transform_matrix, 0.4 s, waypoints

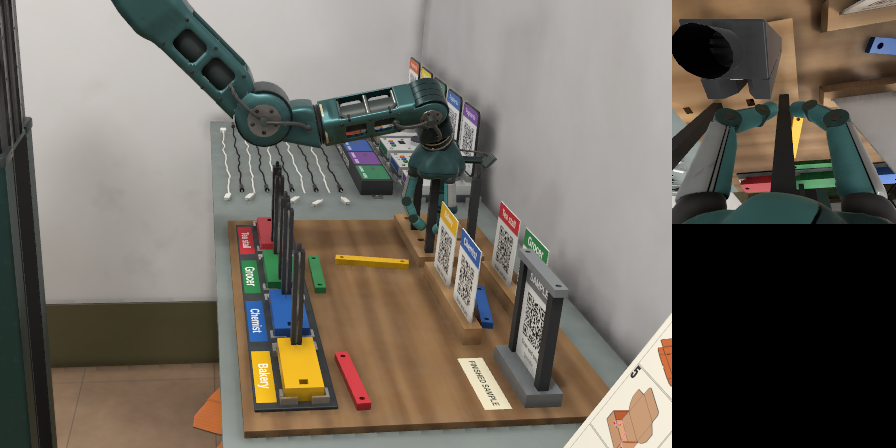R 623 30 89, 1 0 -100, -63 -78 -1, 18, tips 0 -17 153, 15 8 153, -15 9 153. Base. Camera 202 -1348 633, 16 92 -36, 99 -16 5
matrix: 0.780 -0.626 0.011 0.623 -0.626 -0.780 0.001 0.030 0.008 -0.008 -1.000 0.089; gripper: 0.018; thumb: 0.000 -0.017 0.153; index: 0.015 0.008 0.153; middle: -0.015 0.009 0.153
base: 0.000 0.000 0.000

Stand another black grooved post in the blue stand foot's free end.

matrix: 0.780 -0.626 0.007 0.623 -0.626 -0.780 0.001 0.029 0.005 -0.006 -1.000 0.093; gripper: 0.000; thumb: 0.000 -0.001 0.144; index: -0.007 -0.004 0.139; middle: 0.005 -0.003 0.140
